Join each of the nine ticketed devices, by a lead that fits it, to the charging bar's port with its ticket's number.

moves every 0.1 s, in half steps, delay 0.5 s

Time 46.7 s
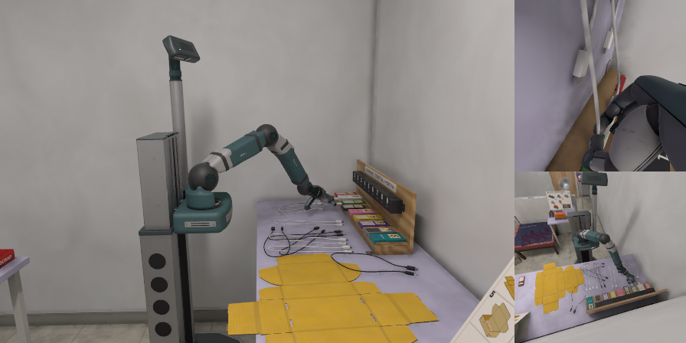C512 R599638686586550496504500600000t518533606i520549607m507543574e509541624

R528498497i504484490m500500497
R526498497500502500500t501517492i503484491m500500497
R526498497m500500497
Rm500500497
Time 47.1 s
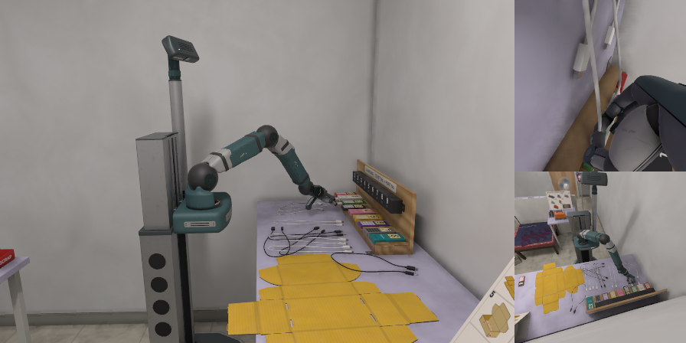C512 R600638686586550495505500600000t518536605i520549605m507543574e509542624

Rt502515494i503486493
R522498498t500506499i500497499m500500502
R518498499t499496502i498511503
R515498500t499492504i497516504m500498504
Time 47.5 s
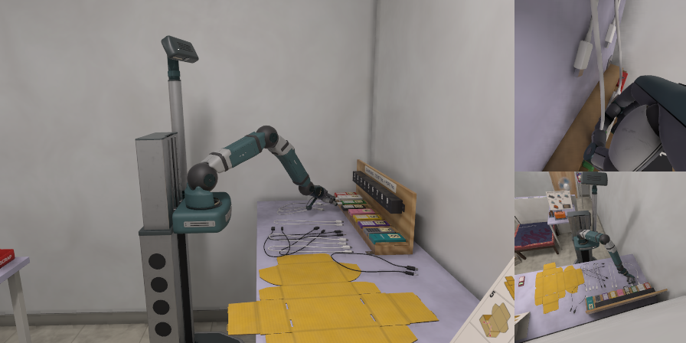C512 R601638686586550495506501600000t518537603i520548604m507544570e510543623

R511498501500500500500t499490505i497517505m499499504
R503500505t498488506i497516506
R502494506t499495502i497514507
R495486505501500502500t500499500i498509505m500501501
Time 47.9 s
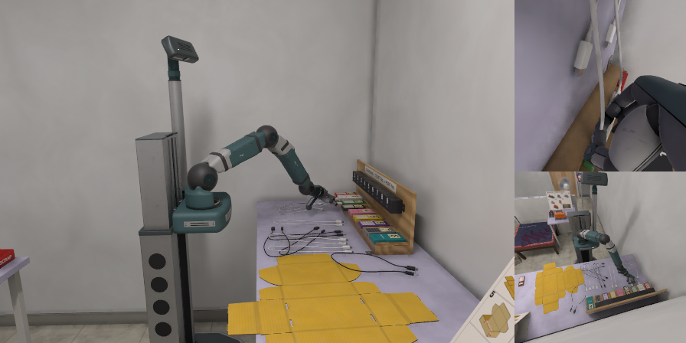C512 R601638686586550495506501600000t518537603i520549603m507543567e510542623

R481472505502500508500i500498500m500501502
R468456503503504520500t500501499i501494499
R465452499503508528500
R470460496503508526500
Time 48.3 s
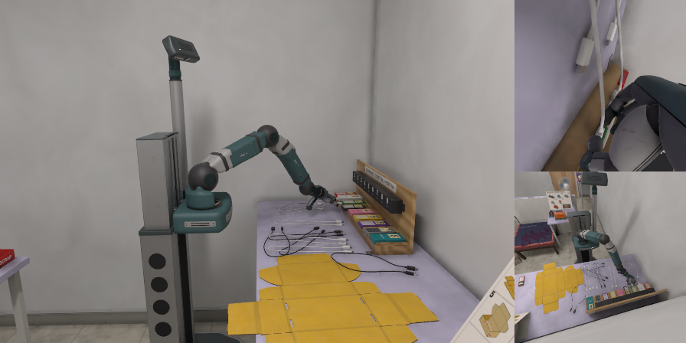C512 R601638685587550495506501600009t518529607i518563605m506542572e510542623

R481476497501506518500
R493490498501504510500
R499498498
R503500497
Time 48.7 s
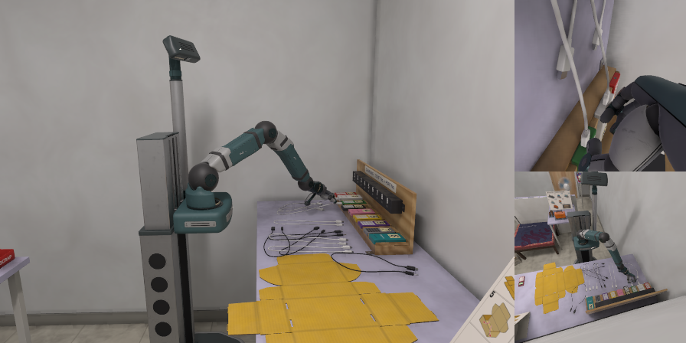C512 R597632686583556495507500600013t517527607i517568609m506543574e507536622

R501500498
hold
R498500501t500499500i500501499
R495506512498494494500
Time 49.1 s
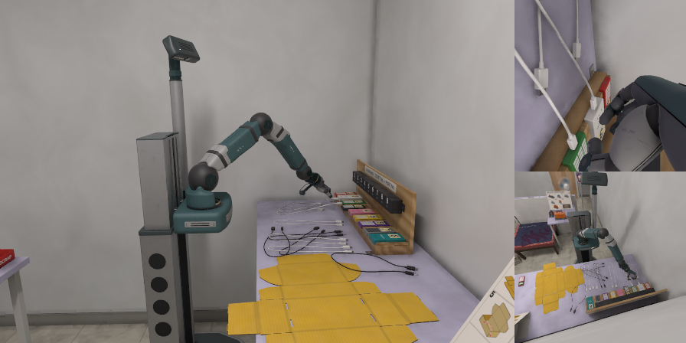C512 R592627686574567492511500599012t517528606i517566608m506543574e503529620

R490512523499490488500
R487514530498488486500t500499500
R487512528498490486500
R490508517500494492500
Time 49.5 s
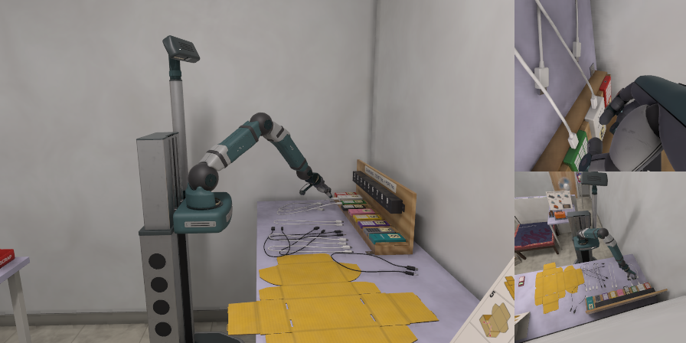C512 R593627685574567492511500599012t517528606i517566608m506543574e503529620

hold
hold
hold
R489514505500498500500
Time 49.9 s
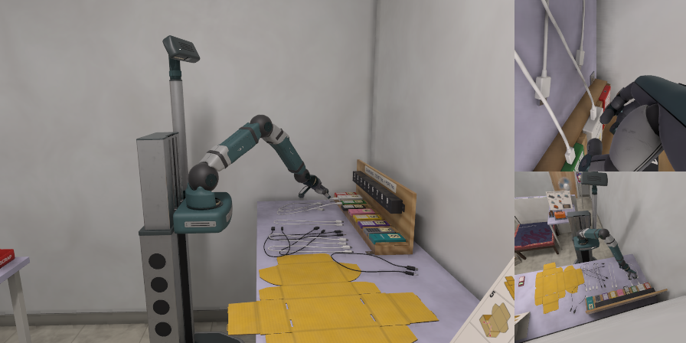C512 R591629690579561496505501600013t517527606i517567607m506543575e503531622

R476528511499496498500
R464542512499494498500
R459552511500494500500
R473550501
R489542490
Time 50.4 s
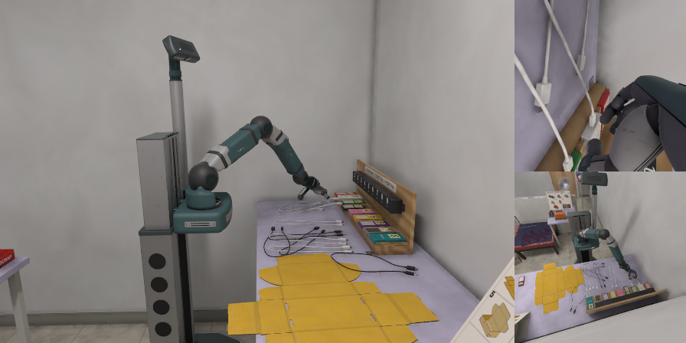C512 R590630692581559498503500600014t517527606i517567607m506543575e503532624

R497536490
R498532494
R501520498500500500500
hold
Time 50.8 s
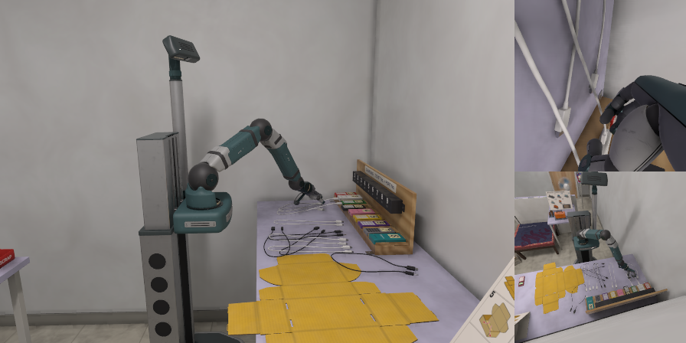C512 R583638694581558500499500600014t517527606i517567607m506543575e503536627

R499502498
hold
Rt501505500i500495500
hold
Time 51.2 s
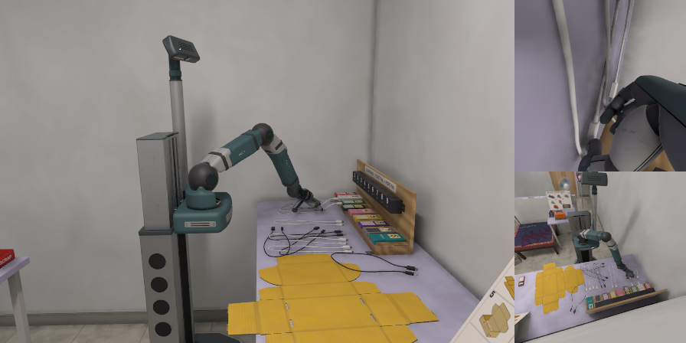C512 R582646693581558500499501600014t517527606i517567607m506543575e504541629

hold
Ri501495500
Ri501495500
Rt501500499i501497498
R499502498t501509496i502489495m500500497
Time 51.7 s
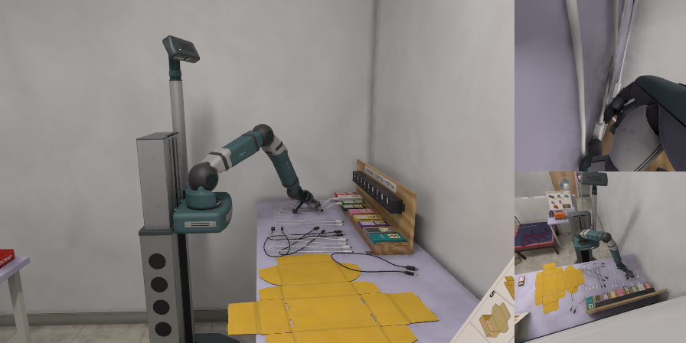C512 R582647693581558500499500600013t517527606i517567607m506543575e505541629

Rt502517492i503483491
R499502498500500500500t502518491i503483490m500500497
Rt503519490i503482490m500500497
R498504499i502482489m500500497
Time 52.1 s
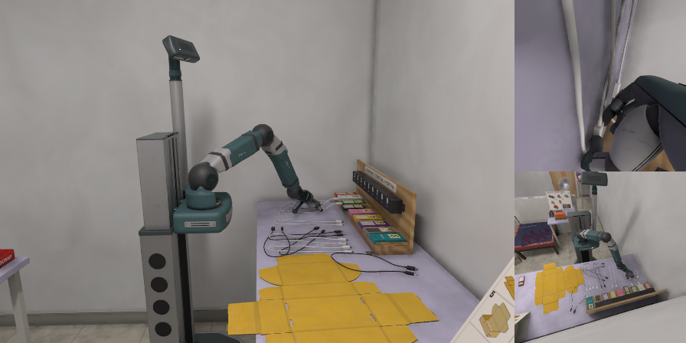C512 R582647693581558500499500600007t517531606i518563608m506543575e504541629

Rt503519489m500500497
Rt503520488i504481488m500500497
R502500499
R502482499m500500497
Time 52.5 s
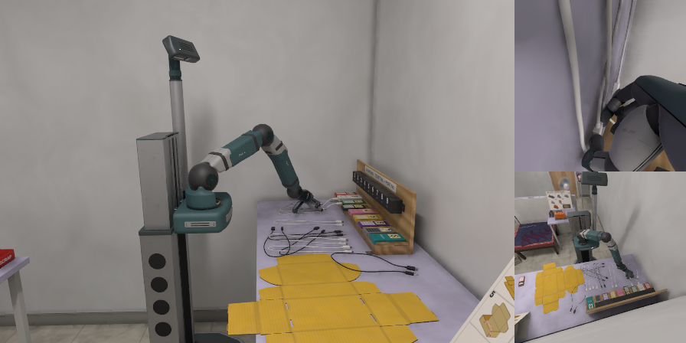C512 R582647693581558501499500600004t517533606i520560607m506543572e504541629

R502458499
R505432505t502517490i503484491m500500497
R513418511t501512493i502488494m500500497
R528412520t501509495i501490495m500501498
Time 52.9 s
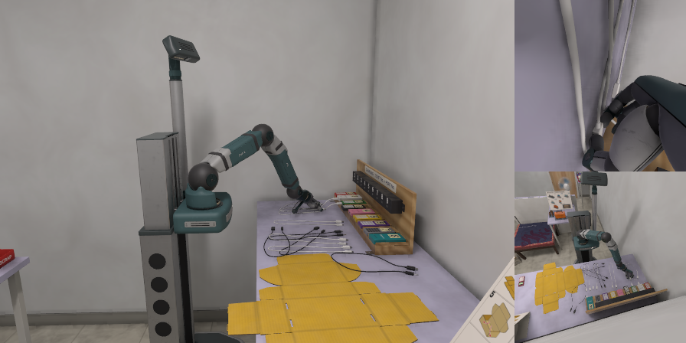C512 R582647693581558501499500600004t517533607i518560608m506543568e504541629

R541412529502502499500
R544412534t501510495m500502499
R544410534501500498500
R544410534501500498500t501511494i502490495
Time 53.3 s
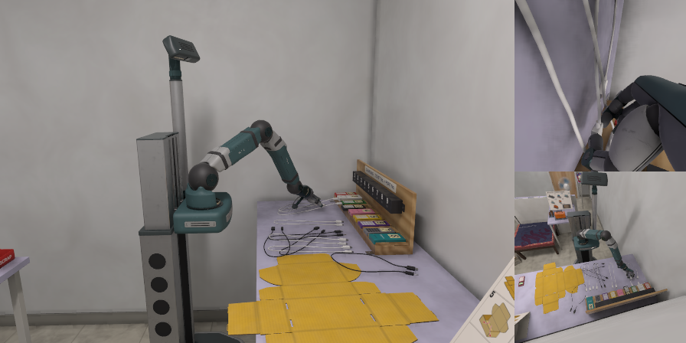C512 R582639693581558500499500600004t518533607i519560608m506543565e502535627

R548416533501502498500t501513493i502488494m500500501
R557436528t502515492i503486492
R565460520502504499500t501517491i503485491
R561486511502504499500t502519489i504483489
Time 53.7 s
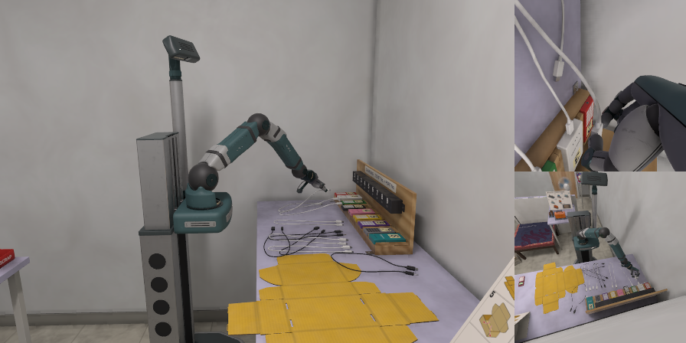C512 R590620699581558500500500600005t518532607i518560608m506545562e500529624

R546502502502504499500t502521488i504481488
R525504500
Rt502517491i503484491m500500499
Rt502513493i503488493m500500498
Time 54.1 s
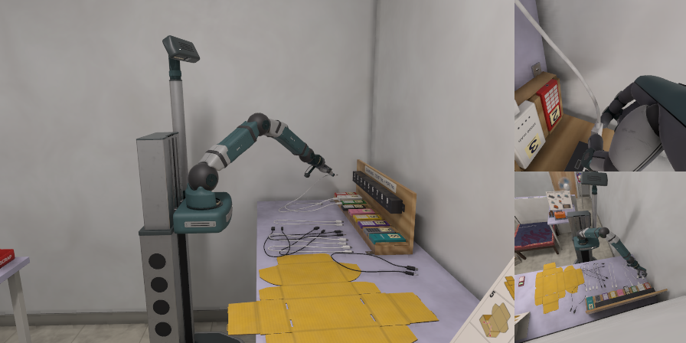C512 R601603705582557500501499600006t518532607i518560608m506545563e501530624

Rt501510495i501491495m500500499
R502504499i500491495
R510522499498500501500
R518540499499502502500
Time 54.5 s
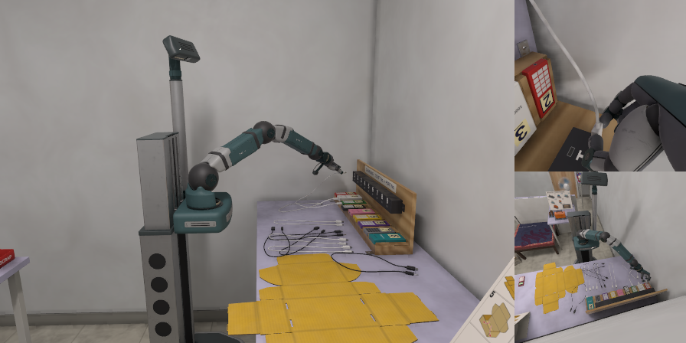C512 R611601707582557498504498600005t517532607i518560608m506545563e506538625

R527544501501504504500
R531536500501504502500
R531520498
R527506499500502500500
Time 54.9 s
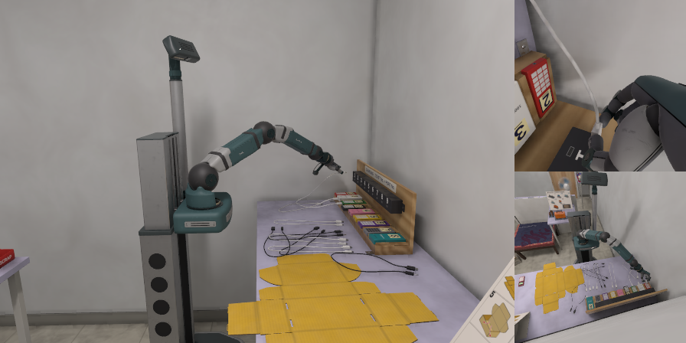C512 R611601707582557498504498600006t517532607i518560608m506545562e506538625

R515500500
hold
hold
R506498500
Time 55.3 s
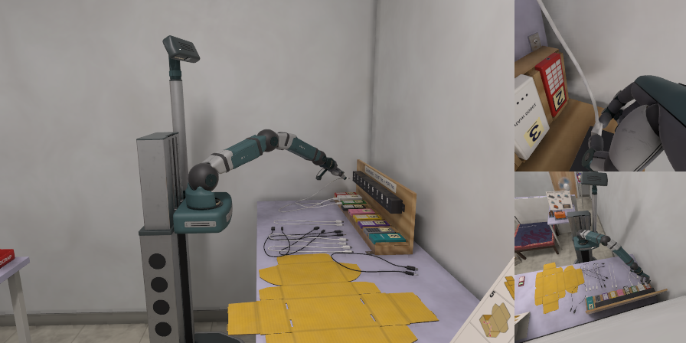C512 R616610707581559496506499600005t517532607i519560608m506545562e510548627

R513496501502502501500
R515498502
R513498501
hold
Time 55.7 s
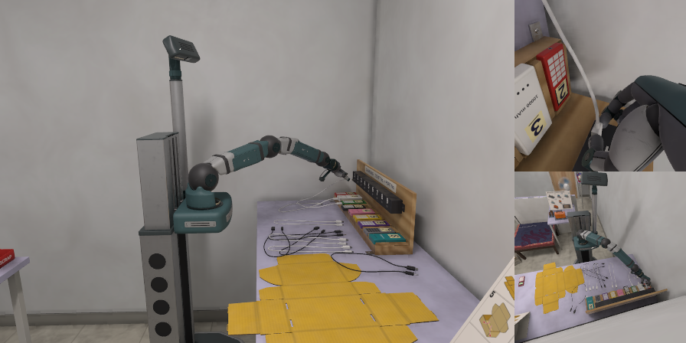C512 R620611707581559495507499600005t517532607i519560608m506545562e512553627

Rt502512494i502489494m500500501
R502500501500500500500t502514493i502487493
Rt502516491i502486491
Rt502518490i503484490
